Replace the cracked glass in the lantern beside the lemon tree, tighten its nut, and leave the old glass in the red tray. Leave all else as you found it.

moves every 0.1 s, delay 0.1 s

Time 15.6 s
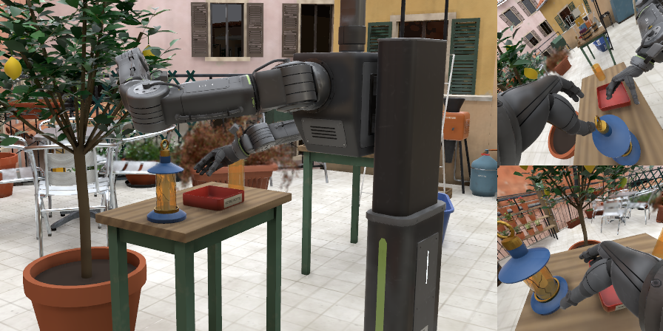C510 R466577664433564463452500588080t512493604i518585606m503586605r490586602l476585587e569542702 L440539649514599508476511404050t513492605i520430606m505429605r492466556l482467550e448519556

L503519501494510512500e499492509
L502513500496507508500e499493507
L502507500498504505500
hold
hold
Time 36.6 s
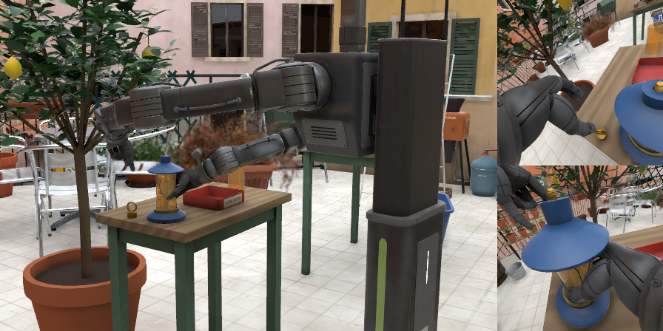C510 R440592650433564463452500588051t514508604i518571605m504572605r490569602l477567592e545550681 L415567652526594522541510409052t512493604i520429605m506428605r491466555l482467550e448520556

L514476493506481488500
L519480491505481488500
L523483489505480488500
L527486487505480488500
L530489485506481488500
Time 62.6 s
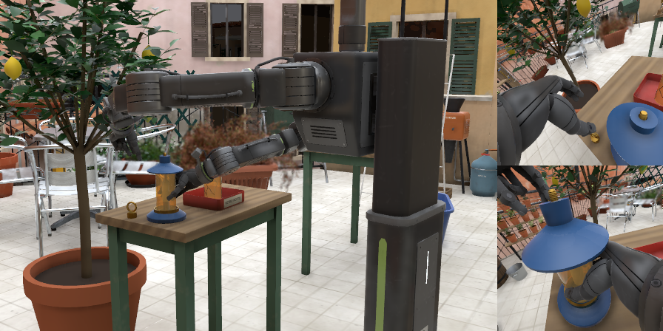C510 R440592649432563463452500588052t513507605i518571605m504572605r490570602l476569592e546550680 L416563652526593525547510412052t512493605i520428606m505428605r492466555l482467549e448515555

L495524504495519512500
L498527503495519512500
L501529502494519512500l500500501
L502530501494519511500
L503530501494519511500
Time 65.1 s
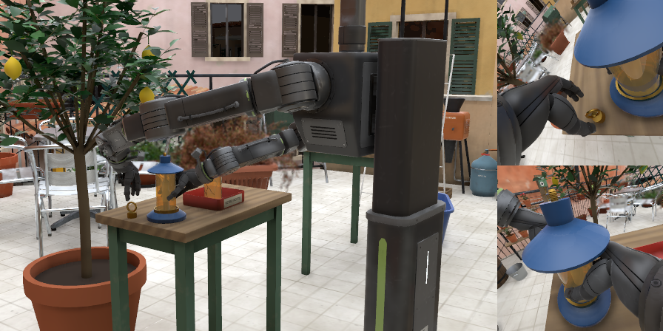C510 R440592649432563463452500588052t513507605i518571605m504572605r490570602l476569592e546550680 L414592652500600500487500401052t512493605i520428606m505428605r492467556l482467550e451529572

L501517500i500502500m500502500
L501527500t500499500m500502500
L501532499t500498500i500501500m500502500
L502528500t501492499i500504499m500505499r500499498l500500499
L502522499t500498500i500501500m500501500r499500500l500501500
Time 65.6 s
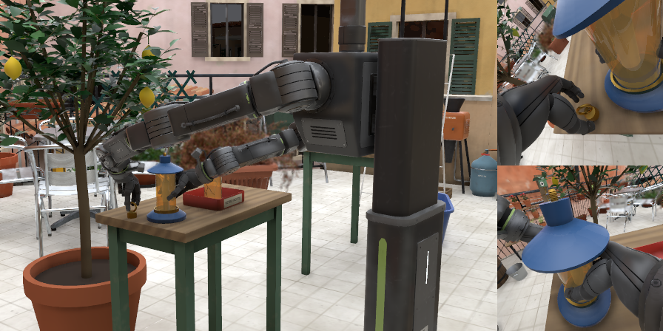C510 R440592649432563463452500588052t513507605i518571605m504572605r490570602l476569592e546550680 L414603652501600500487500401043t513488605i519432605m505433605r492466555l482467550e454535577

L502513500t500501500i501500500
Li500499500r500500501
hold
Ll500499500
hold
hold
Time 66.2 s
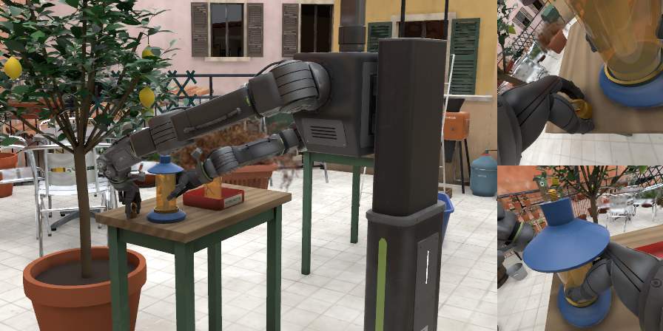C510 R440592649432563463452500588052t513507605i518571605m504572605r490570602l476569592e546550680 L414606652500600500487500401044t513489605i520432605m505432605r492466556l482467550e455537579

Lt500494500i500506500m500506500
Lt500488500i500511500m500511500
Lt500488500i500512500m500512500
Lt500494500i500506500m500505500
Lt500496499m500502499r500500499l501500499
Lt501492497i500502499m500503498r500500497l501500498
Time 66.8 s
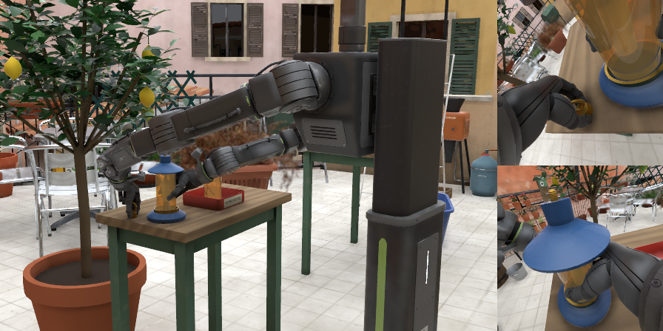C510 R440592649432563463452500588052t513507605i518571605m504572605r490570602l476569592e546550680 L414606652500600500487500401024t513479605i520443605m505443606r492466556l482467550e455537579

Lt501490497i500504499m500505498
Rt499515498i500492500r500499501 Ll500500498
L501493500500499500500t500491498i499505499m500507498r500500498l500500498
L501484500500497501500i499505499r500500498
L501470499500494501500t500490498r500500498l501500498
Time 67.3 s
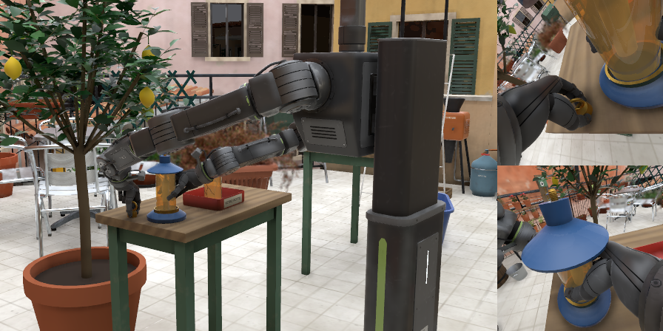C510 R440592649432563463452500588052t513508604i519571605m504573605r490570603l476569592e546550680 L413605652500600500489500401021t513477604i520444605m505444605r492466552l482467547e455536577

L502456500500490500500r500500498e485471476
L502444500500487500500e484462476
L502438500500486499500r500500498l500500498e487459478
L502434499500485499500e490459480
L502433499500485500500e492460485
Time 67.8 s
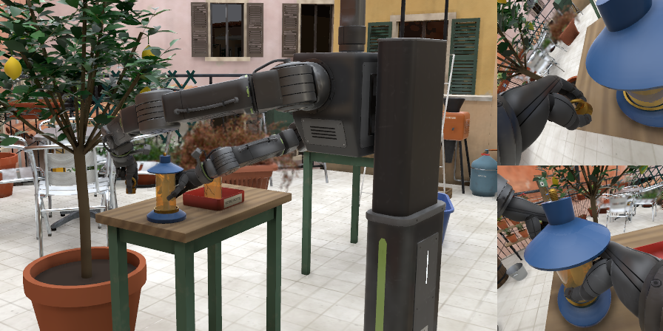C510 R440592649432563463452500588052t513508604i519571605m504573605r490570603l476569592e546550680 L414582652500600500506500400021t513477604i520444605m506444605r492467549l482467544e449521566

L505433499500484500500e495461485
L510435499500483500500r500499499l500499499e498462485
L522444498500483499500e500464482
L539458496500482499500
L552474494500483499500
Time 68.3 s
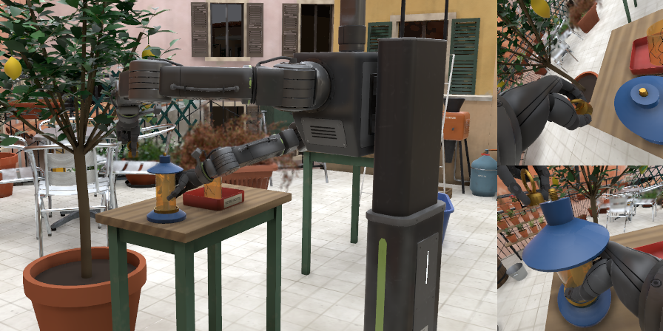C510 R440592649432563463452500588052t513508604i519571605m504573605r490570603l476569592e546550680 L420557652500600500531500405021t513477604i520444605m506444605r492466548l482466543e447504558

L557487493500484500500r499499499l500499499
L551497494500488500500
L538503496500491500500
L525505498500494499500
L513503499
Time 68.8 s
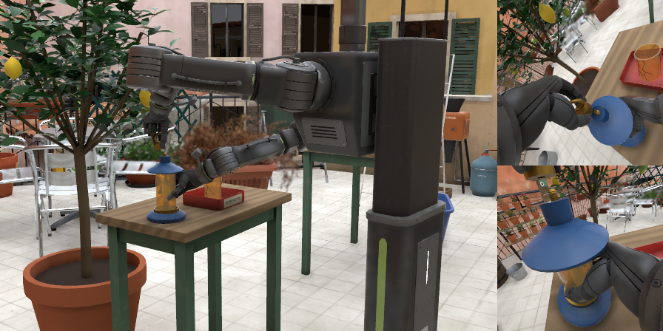C510 R440592649432563463452500588052t513508604i519571605m504573605r490570603l476569592e546550680 L438555649499600500546501411021t513477604i520444605m506444605r491465547l482465542e448500554

hold
hold
hold
hold
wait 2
L501500500
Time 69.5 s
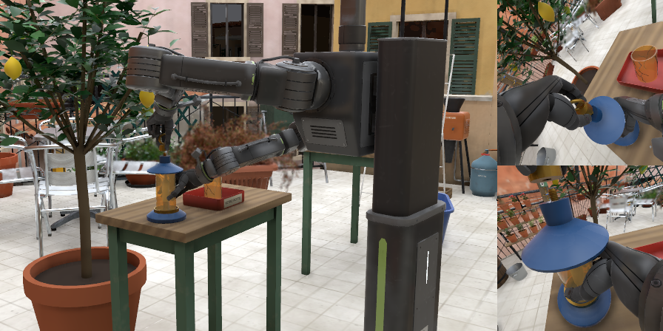C510 R440592649432563463452500588052t513508604i519571605m504573605r490570603l476569592e546550680 L440556649500600500548500412021t513477604i520444605m506444605r491465547l482465542e448500554

hold
hold
L502500501
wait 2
L501499500
L501500500
L501501500
Rt499515499i498491500 L501503500
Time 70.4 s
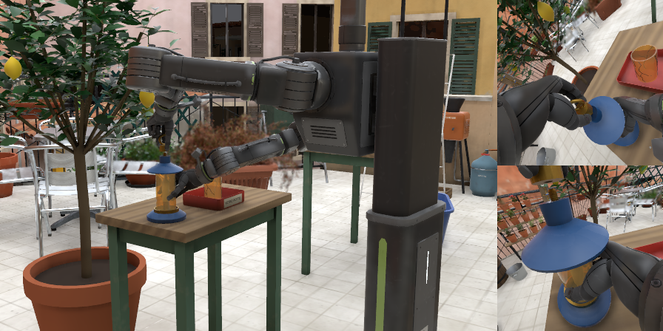C510 R440592649432563463452500588052t513508604i519571605m504573605r490570603l476569592e546550680 L440556649500600500548500412021t513477604i520444605m506444605r491465547l482465542e448501554

L501506500
L501507500
L501506500
L501504500499511500500
L501502499499529500500e500502498
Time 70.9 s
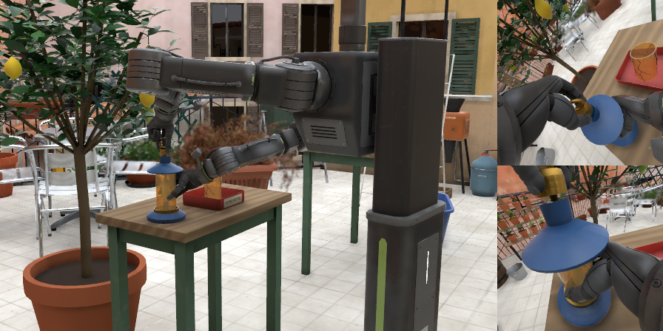C510 R440592649432563463452500588052t513507604i518571606m504572605r490570603l476569592e546550680 L440558649500600500545500411021t513477604i520444605m506444605r491465547l482465542e448502554

L501502499499546500500
L500502499500555500500
L500501500501558500500
L500501500502559499500
L501501500502549499500
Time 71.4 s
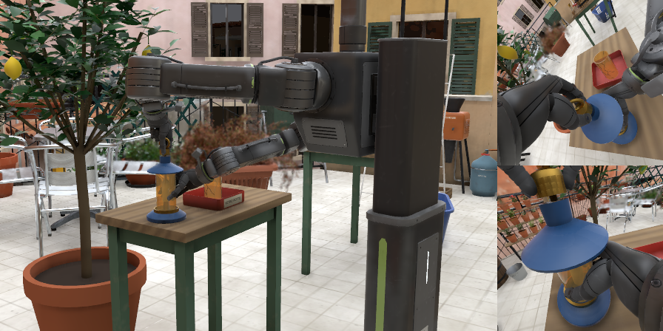C510 R440592649432563463452500588052t513507604i518571606m504573605r490570603l476569592e546550680 L440558649499600498473498404021t514477604i520444605m505444605r491465547l482465542e447507556

L502501500502531499500
hold
hold
hold
hold
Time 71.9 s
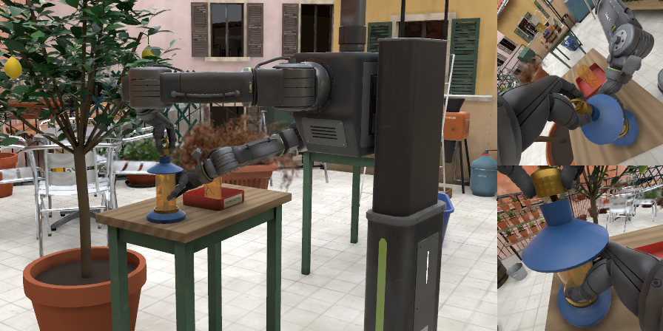C510 R440592649432563463452500588052t513507604i518571606m504572605r490570603l476569592e546550680 L440558649500600501448501415020t513477604i520444605m505444605r491465547l482465542e447510560

Rt500518498i499490499m499496500r501498499 L501499500t500492498i500504499m500504499r500499500
R501502501t500522497i499488499m499495500 L501497500499500500500t500497500i500501500m500501500
Rt500523497m500494500r501497500 L501495501496500502500t500501500i500499500m500499500r500501500e501492507
Rt500524496i499487499m500493500r500497500l500498500 L502493502494500504500t500501500i500499500r500501500e501486510
L503490504492500505500t500502500i500498500m500499500e501486516
R502503501 L505489506491500506500t500502500i500498500m500498500e502486518
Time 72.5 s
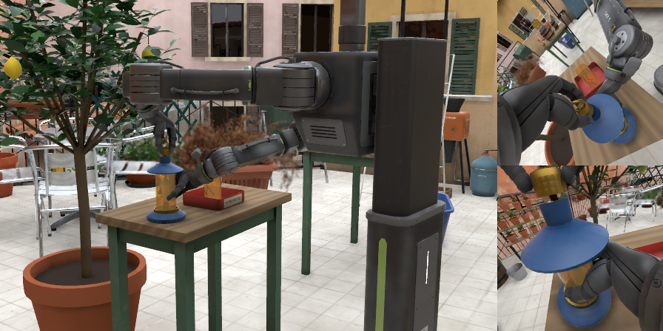C510 R440592649432563463452500588051t514508604i519571605m503572605r490570602l476567592e546550680 L440557649497600495448494415025t513479605i520442605m506442605r492465547l482465542e448507562

R501503501 L508491511491500506500t500506500i500495500m500495500r500500501l500500501
L509494515491500506500t500511500i500489500m500489500r500501503l500501503
R501503501 L504497517494497504500t499515500i500485500m500485500r500499504l500502505
L498499516497494502500t499512500m500488500r500501505l500501503
L495499519499491500500
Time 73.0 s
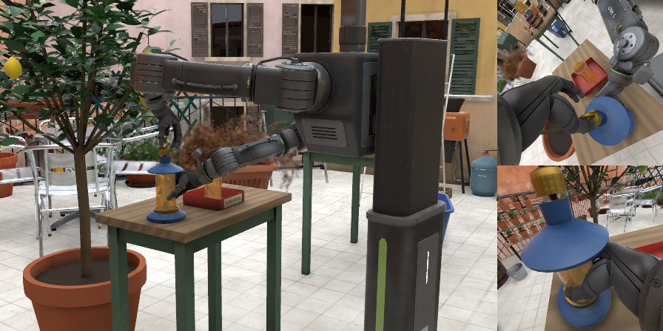C510 R440592649432563463452499588051t514508604i519571605m503572605r490569602l476567592e546551680 L441554655491598484451481415054t513494605i520427605m506427605r492465551l482467547e449503571

L497499521500491500500r500500502l500500501
Rt498524496 L505499521500491500500i500499500r500500502
L514500516500491501500l500500501
L519500506500490501500r500500502l501500501
L520500496500490500500t501496500l501500501e498492490
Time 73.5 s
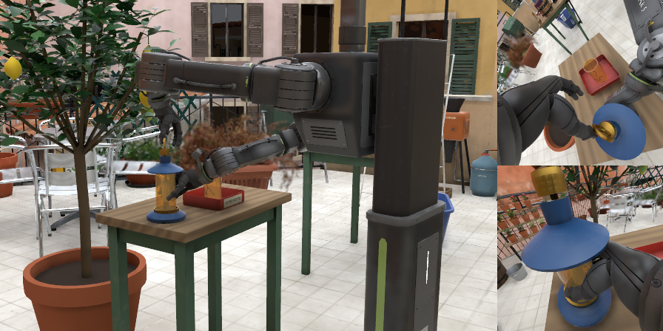C510 R440592649432563463452499588051t514508604i519571605m503572605r490569602l476567592e546551680 L443554662493598482464481409062t510499604i520425605m506425605r492466555l482466548e450502577

L513500485500490500500t503496500l500500501e497491480
L504500479500491500500t505497500l500500501
L492500480500491500500l500500501
L482500484500490500500t505502500
L476500495500490500500t503505500
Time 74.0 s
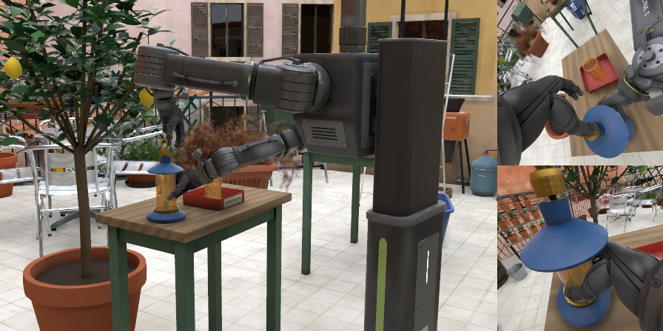C510 R440592649432563463452500588051t514508604i519571605m503572605r490569602l476567592e546551681 L444554655495598481477481405054t514491604i520425605m506425605r492466555l482467549e449500569

Rt497524496 L475500505500490500500t501507500
L481500516500491500500t498507500
L490500522500491500500t495505500
L502500522500491500500t494501500
L512500518500490500500t494497500
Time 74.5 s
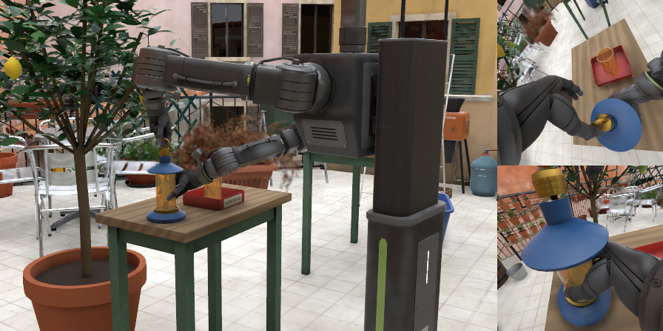C510 R440592649432563463452500588051t514508604i519571605m503572605r490569602l476567592e546551680 L437554660499598481491481402066t514503604i520425605m506425605r492466555l482467549e450501574

L519500508501490500500t497495501e502490502
L521500497501491501500t500494501
L515500485500491500500t503495501
L507500478500490500500t506497500
L494500478500490500500t506500500
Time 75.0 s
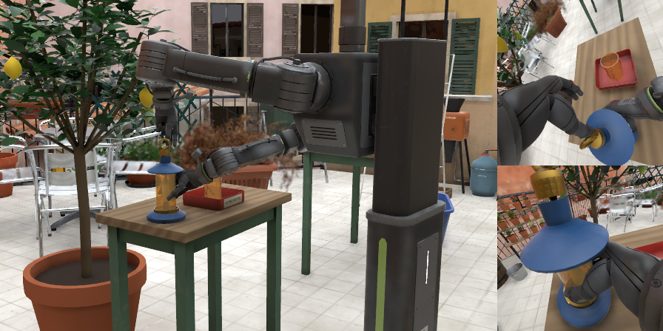C510 R440592649432563463452500588051t514508604i519571605m503572605r490569602l476567592e546551680 L443555659501598481505481402056t510493605i520425605m506425605r492466555l482467549e450497571

R501503500 L483500482500490500500t505503500
L476500492500491500500t503506500
L475500502500491500500t500506500
L480500513500491500500t497506499
Rt496524496m501493499 L488500520500490500500t495503499
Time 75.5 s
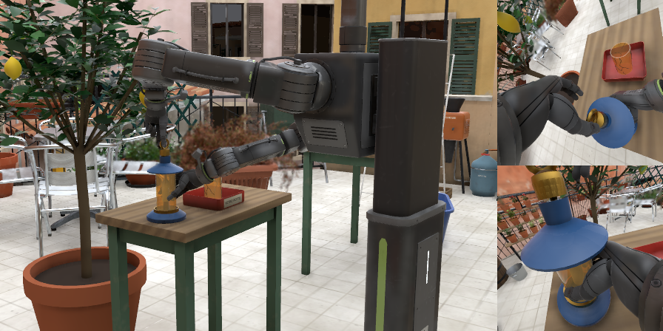C510 R440592649432563463452500588051t514508604i519571605m503572605r490570602l476567592e546551680 L435555656504598482519481404062t517500604i520425605m506425605r492466555l482467549e449497569

L501500521500490500500t495500500
L511500518500491500500t496497500
L518500508500491501500t498496500e503490507
L521500498500491501500t501495501
L517500486500490500500t504497501
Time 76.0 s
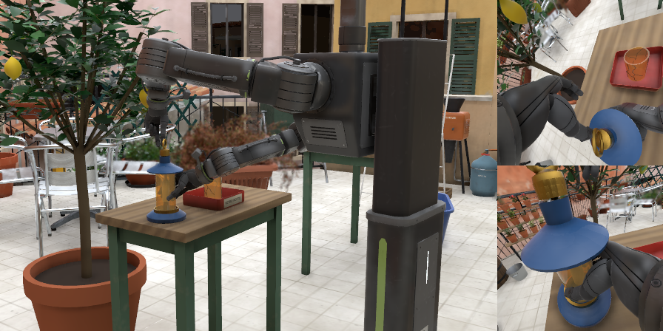C510 R440592649432563463452500588051t513508604i519571606m504572605r490570602l476567592e546551680 L437555662506598482531481407061t508498604i520425605m506425605r492466555l482467549e450496574

L509500478500490500500t505499501
L496500476500490500500t505502500
L485500479500490500500t503504500
L478500489500491500500t501505500
L476500499500491500500t498506500
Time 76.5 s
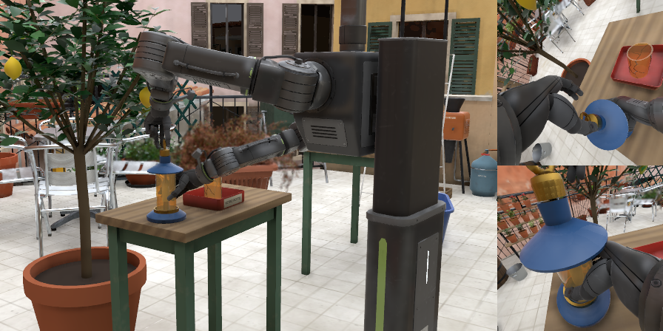C510 R440592649432563463452500588051t513508604i519571606m504572605r490570602l476567592e546550680 L437555654509598483544481412057t516494605i520425605m506425605r492466555l482467549e450493567

L480500510500491500500t496504499
L487500518500491500500t496501499e504500524
L499500521500491500500t496498500e506496525
L510499518500490500500t497496500e506494521
L518500509500490501500t500495500
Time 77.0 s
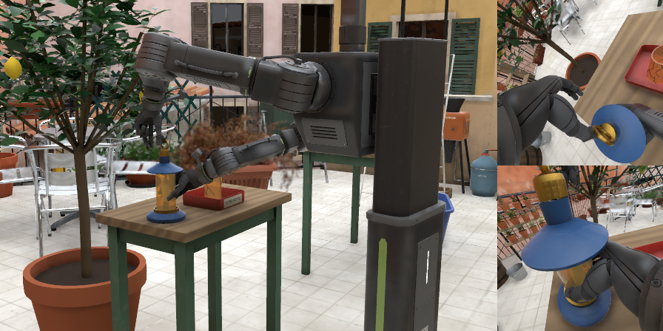C510 R440592649432563463452500588051t513508604i519571606m504572605r490570602l476567592e546550680 L431555659511598485556481419064t510502604i520425605m506425605r492466555l482467549e451494573

L521500498500490501500t503495501
L518500487500491500500t505497501
L511500479500490500500t506500501
L499500475500490500500t504503500
L488500477500490500500t502505500
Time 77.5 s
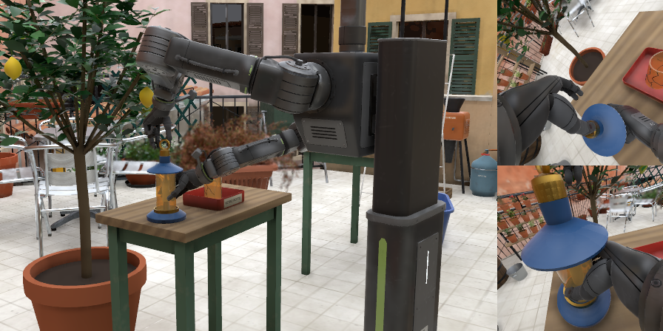C510 R440592649432563463452500588051t513508604i519571606m504572605r490570602l476567592e546551680 L437555656513598486567481428055t514492605i520425605m506425605r492466555l482467549e451490572

L481500485500491500500t499506499
L480500494499491500500t497506499
L483500500499491500500t495503499
L487500503500491501500t495500500
L489498498503494503500t495498500e500498499
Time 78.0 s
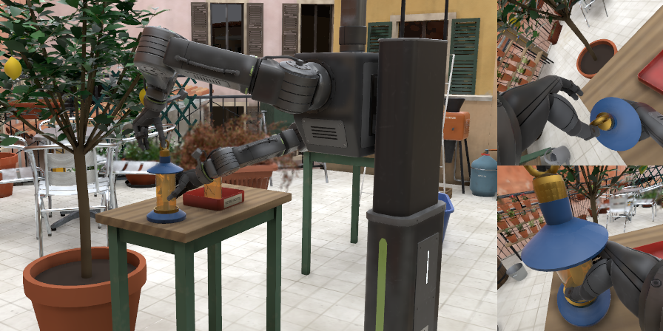C510 R440592649432563463452500588051t513508604i519571606m504572605r490570602l476567592e546551680 L430555651515598488576481439063t515500604i520425605m506425605r492466555l482467549e451491568

L492497492505497507500e500494488
L503498486506499507500t499497501
L516502483505500507500t501498501
L527504490504500506500
L531505499504500505500
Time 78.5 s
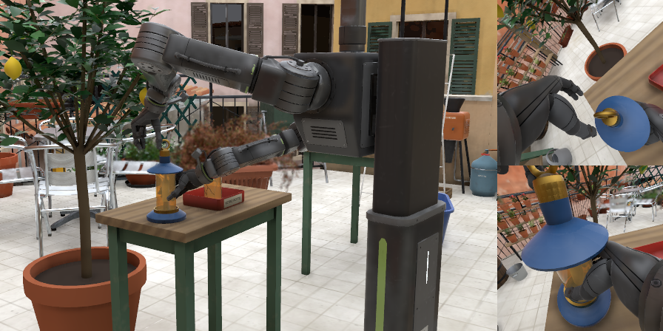C510 R440592649432563463452500588051t513508604i519571606m504572605r490570602l476567592e546550680 L430555647507600495580492441061t511498605i520425605m506425605r492466555l482467549e450489563

L528508505504500505500
L523510507503500504500
L514509504502500503500
hold
Rt498524496i498486498m499493499r501497500
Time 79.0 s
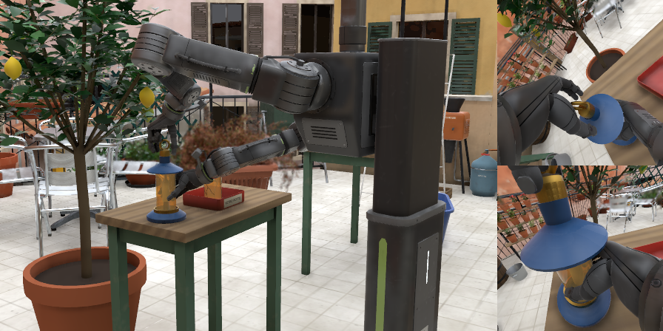C510 R440592649432563463452500588051t513508604i519571606m504572605r490570602l476567592e546550680 L440559649500600500581500441060t512497605i520425605m506425605r492466555l482467549e450490563

L501500500
hold
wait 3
Rt498530494i499484498m500492499 Lt501497500i500506500m500506500l501501501
Rt499531493i499483498m500491499r500496500 Lt501491500i500511500m500511500
Lt500490500i500512500m500512500
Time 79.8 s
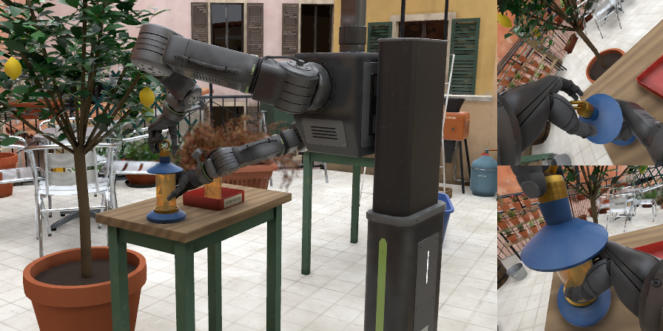C510 R440592649432563463452500588051t513508604i518571605m503572605r490570602l476567592e546550680 L440559649500600500581500441058t512497605i520426605m506426605r492466555l482467550e450490563

Lt500490500i500512500m500512500
Lt500491500i500512500m500512500
Lt500490500i500511500m500511500
Lt500489500i500501500m500506500
Rt498529494i498484498 Lt500498499i499503499m500502499
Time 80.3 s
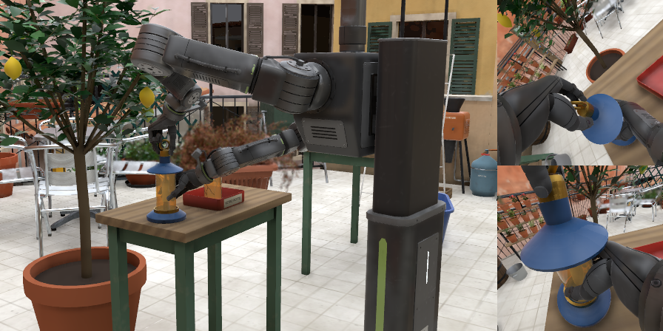C510 R440592649432563463452500588051t514508604i519571605m504572605r490570602l476567592e546550680 L440559649500600500581500441026t513482605i521443606m506444606r492466555l483467550e450490563

Rt498528494m500492499 Lt501491497i498508498m499506497r500500499l500500499
Rt498527495i498485498r500497500 Lt502481493i498514496m499512494r500500497l500500498
Rt498526495 Lt503474490i498517494m499515493
Rt497526495 Ll501500498
L502500500t502474490i497518494m500516494r500500498l501500498
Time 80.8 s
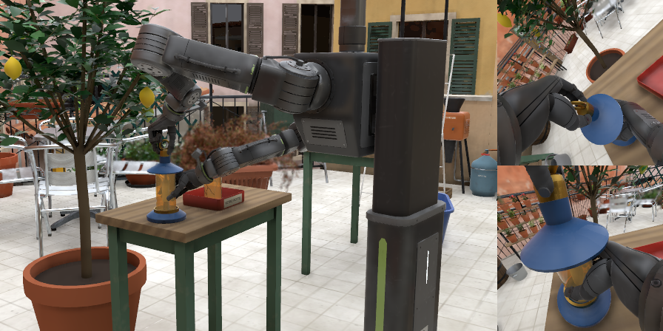C510 R440592649432563463452500588051t513508604i518571605m504572605r490570602l476567592e546550680 L439559649500600500581500441020t513478604i521445605m505446605r492466553l482467548e450490563

R501505501 L502504500m500515494r500500498
L502505500r500500498l500500498
L502505500t503473489r500500498l500500498
hold
R501505500 Lr500500498l500499498
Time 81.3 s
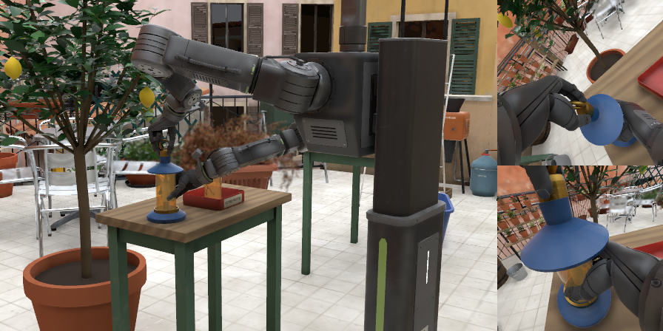C510 R440592649432563463452500588051t514508604i518571605m504572605r490570602l476567592e546551680 L439559649499600501581501441019t511477604i520446605m506446605r492466550l483467545e450490564

hold
hold
R501505501 Lt505474489r500499499l500499499
L501505500499506499500
L501505500499515499500
L502504499499523499500
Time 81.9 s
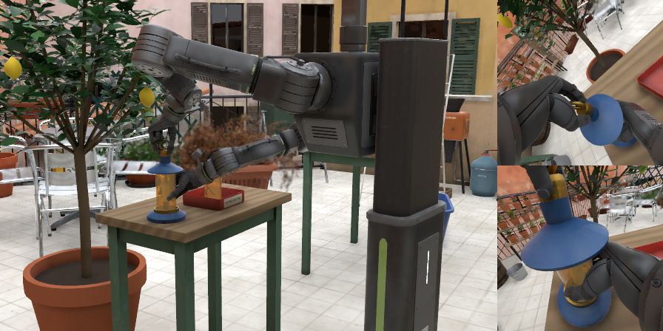C510 R440592649432563463452499588051t514508604i518571605m504572605r490570602l476567592e546551680 L439560649499600501580501440019t511478604i520446605m506446605r492466548l482466543e450491563

L502504499499528499500t505473490r499499499l500499499
L502505499499529500500
L502505499500530500500
L502505499500530499500
L502505500499530499500
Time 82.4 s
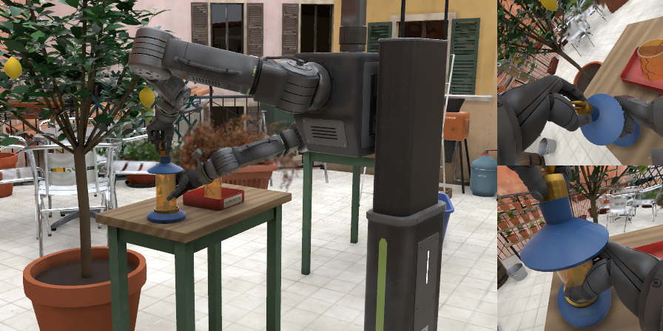C510 R440592649432563463452499588051t514508604i518571605m504572605r490570602l476567592e546551680 L439560649499600500548501412019t514478604i520445606m505447605r491465547l482465542e449493556

L502505500499530499500
L503505500499530500500t500474490r500499500
L502505499500530500500
L502505499500530500500
L502505499499530499500
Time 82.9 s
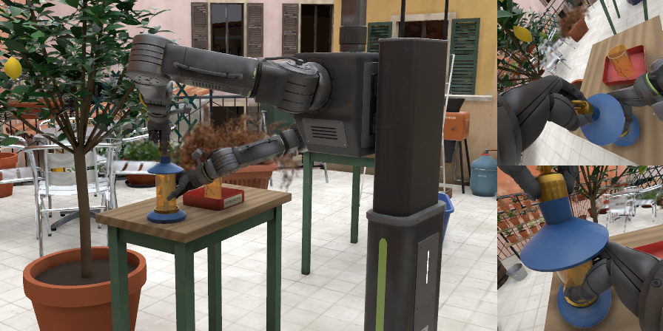C510 R440592649432563463452499588051t514508604i518571605m504572605r490570602l476567592e546551680 L439560649499600500511500401019t514478604i520445606m505447605r491464547l482465542e449496555

L502506499499530499500t499474490m499513495
L503506499499530499500
Rt495527495 L503506498499531500500t496473489m500511495
L502506498499531500500
L502506498499531500500t494474490i498519493
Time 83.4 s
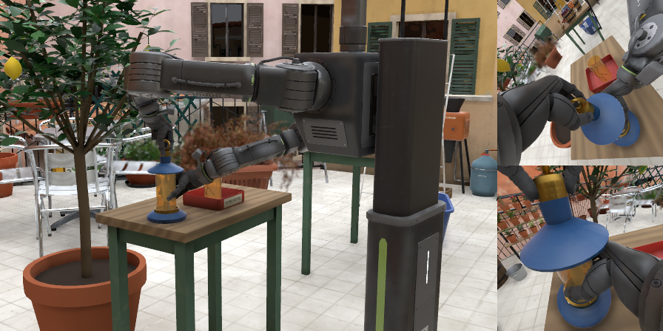C510 R440592649432563463452499588051t514508604i518571605m504572605r490569602l476567592e546551680 L439560649500600501469500405018t518477604i520445606m503449605r491464547l482465542e448504557

L502506498499531500500
L502507498499531500500t493475490
L502506498499531499500
L502507498499531499500t491475490i496518494
L502507498499525500500
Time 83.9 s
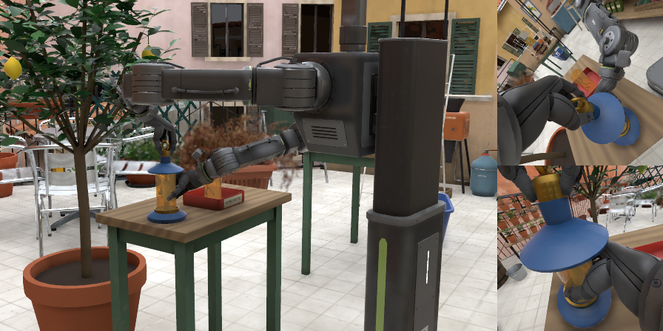C510 R440592649432563463452500588051t514508604i518571605m504572605r490569602l476567592e546551680 L439560650500600501428501430017t518477604i522445606m503449604r491464547l482465542e448510568

R500499500500500500500t495528494 L500500500500494500500
Lt489475490i497519493
hold
hold
R501501500
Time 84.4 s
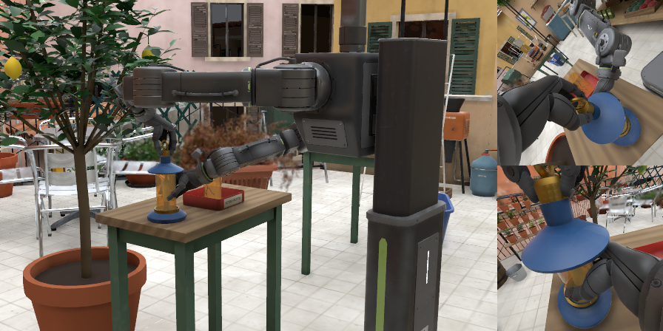C510 R440592649432563464453499588051t512508604i518571605m503572605r490569602l476567592e546551680 L439560650500600501429501429018t516477604i523446606m503448605r491464547l482465542e448510566

Rt497519498i500490500m501495500r501498500 L501500499499499500500t496484495i496511496m501508497
Rt499504500i500498500m500499500r500499500 L501500499499493500500t498496499i499502499m500502499
R501500500t500499500i500501500m500501500r500501500l500501500e500500500 L501500500499487500500t500501500i500499500m500499500e499494492
R501499500t500499500i500501500m500501500r500502500l500502500e499499500 L501500500499483500500t500501500i501499500m500498500
Rt499499500i500502500m500502500r500503500l500503500 L501499500499484500500t500501500i500498500m500498500
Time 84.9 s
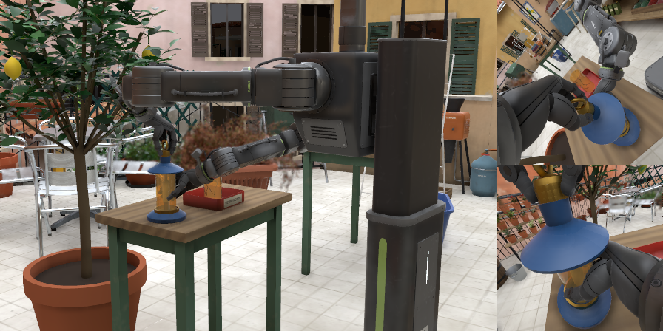C510 R440592649432563463453500588054t513506605i518572605m503573605r489570602l476567592e546551680 L439560650500600501435500424020t516479604i523444606m503448605r491464547l482465542e448510564

R502498500t499498500i500502500m500503500r500503500l500503500 L502498500500489500500t500502500i500498500m500497500
R504496502t499493500i500506500m500507500r500507500l500508499 L502494500t499506500i500492499m500493500r500500501l500501501
R510492505t500489500i500511500m500511500r500511500l500512497 L502486500t498511500i498487499m501487500r500500503l500502504
R517487509t500486499i499511500m500513500r500514500l500514496 L502477499t498515500i498485499m501483500r500501503l500501503
R525479512r500509500l500510496 L504468498501500502500t498517500i498484500m501482500r500502505l500500504
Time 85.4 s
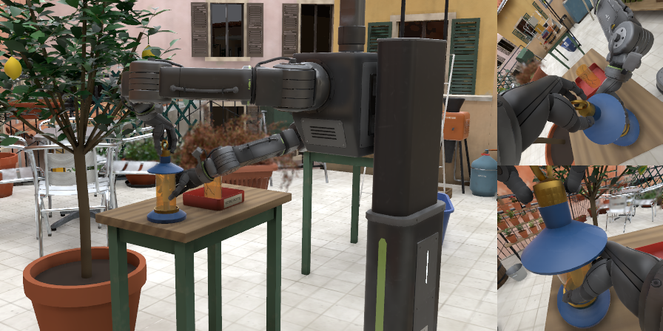C510 R441591650432563463452500588074t512496605i518582605m503583605r489581602l476579590e548550683 L439557650500600500447500415040t515487604i522433605m504436605r491464549l481466545e447506561

R531473516i500505499r500507500e523488529 L507464494504500504500t498518500i499484500m501482500r500502504l501501503
R538466519l500503498e529483534 L512466488508500508500t499515499i499487500m501483500r500500503l501501503
R542463521e533480535 L517472482512500511500r500500502l501501502
R542462521e534479533 L521477478515501514500i499496499r500500502
R538466519e532481527 L523479477517501515500l500500501
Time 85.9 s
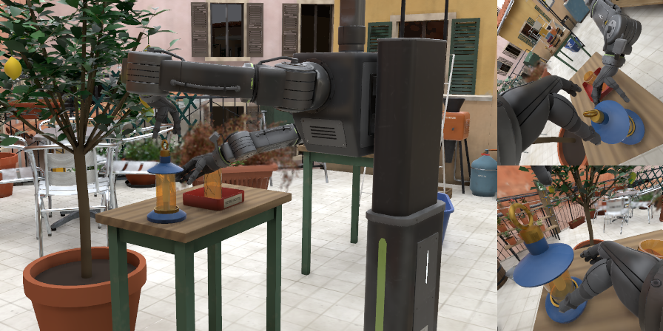C510 R456578658432563463453499588081t512489603i518589604m503589605r489590602l476587586e560543697 L443544646490599510447503415081t513510604i520412605m505411605r491466554l482467549e448501548

R529474515l501499501e525484520 L523480477517501515500l500500501
R520482510 L522481478517500515500
R511490506l500500501 L521482479516500514500
Rl500501500 L519485481514500512500
L516488485511501509500
